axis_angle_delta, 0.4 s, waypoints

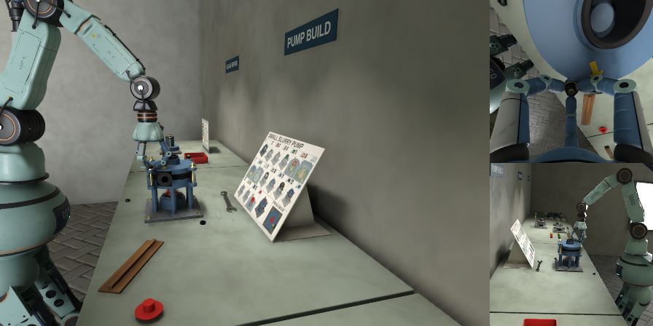R 383 -98 1026, 0 1 -100, 58 -81 0, 23, tips 0 -19 133, 17 10 133, -17 9 132. Base. Camera 412 -1108 1258, 27 94 -22, 96 -27 1

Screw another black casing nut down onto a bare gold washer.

position: 0.0 0.0 0.1; rotation: -0.01 0.00 1.00 52.8; gripper: 2.2; thumb: 0.0 0.0 -0.1; index: 0.0 0.0 0.0; middle: 0.1 -0.1 0.0
base: 0.1 0.0 0.0
